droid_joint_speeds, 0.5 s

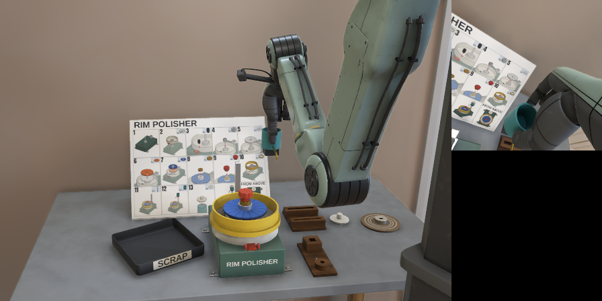R joints 18 14 116 -11 -94 14, 593 -190 254, 0 0 -100, 80 -60 1, 27, tips 19 25 149, 20 87 150, 8 54 76, -14 51 68. Torso joints 765. Base. Camera -381 572 643, 80 -50 -34, -53 -85 1

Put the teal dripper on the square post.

[-0.42, -0.02, 0.14, -0.23, -0.19, 0.25, 0.90, 0.000, 0.000, 0.000, 0.000, 0.000, 0.000, 0.000, 0.000, 0.000, 0.000, 0.000, 0.000, 0.000, 0.000, 0.000, 0.000]
